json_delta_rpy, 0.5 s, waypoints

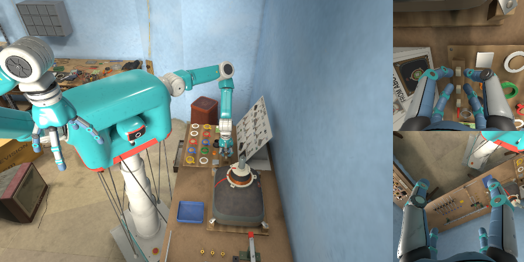R 364 -245 1418, 0 0 -100, 48 88 1, 126, tips 0 -73 123, 72 0 123, 0 72 123, -72 0 123. L 205 500 800, 5 6 -100, 0 -100 -6, 31, tips 0 22 123, 22 0 123, 0 -22 123, -22 0 123. Base. Camera 894 -271 1806, -61 48 -63, 63 78 -1

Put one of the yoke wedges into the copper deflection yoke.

{"right": {"position": {"x": 0.2, "y": -0.3, "z": -0.1}}, "left": {"position": {"x": 1.9, "y": 2.9, "z": -31.8}, "rotation": {"roll": 0.2, "pitch": 0.0, "yaw": -1.1}, "thumb": {"thumb_x": 0.0, "thumb_y": 0.2, "thumb_z": 0.1}, "index": {"index_x": 0.4, "index_y": 0.0, "index_z": 0.1}, "middle": {"middle_x": 0.0, "middle_y": 0.0, "middle_z": 0.3}, "ring": {"ring_x": -0.6, "ring_y": 0.0, "ring_z": 0.3}}, "base": {"forward": -0.1, "left": 0.0, "turn_left": 0.0}}
